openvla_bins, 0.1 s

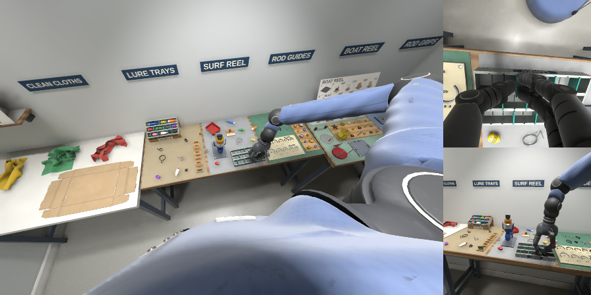R 235 64 1018, -8 55 83, -97 15 -19, 1, tips 0 -13 176, 15 11 178, -15 11 179. Head -15 56. Camera 936, 0 -55 -83

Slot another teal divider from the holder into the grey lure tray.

128 128 127 128 128 128 12 128 127 128 128 129 128 128 129 128 128 128
